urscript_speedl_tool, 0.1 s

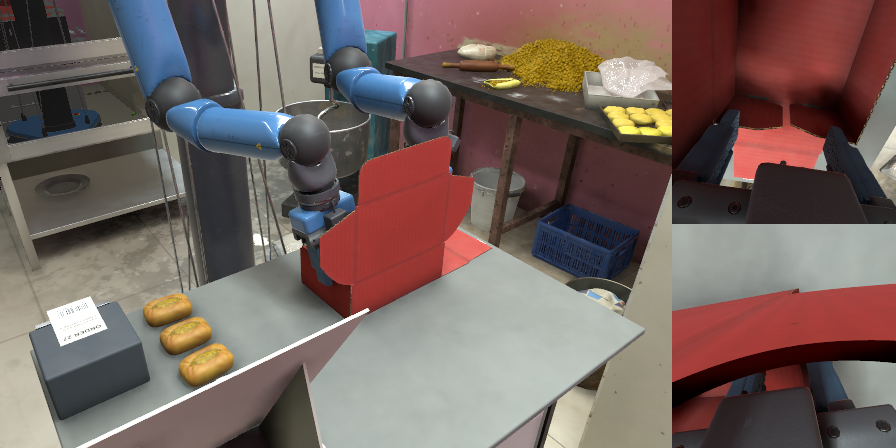R 1 505 724, 21 98 -6, -79 13 -61, 40. L 148 489 845, 0 100 0, -60 0 80, 83. Base. Camera 604, 0 50 87, 100 0 0

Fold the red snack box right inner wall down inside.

speedl(in_tool([-0.001, 0.002, 0.005, -0.04, 0.00, -0.01]), a=5) # right
rq_move(146) # right
speedl(in_tool([0.000, 0.000, 0.000, 0.00, 0.00, 0.00]), a=5) # left
rq_move(29) # left
set_base([0.000, 0.000, 0.00])
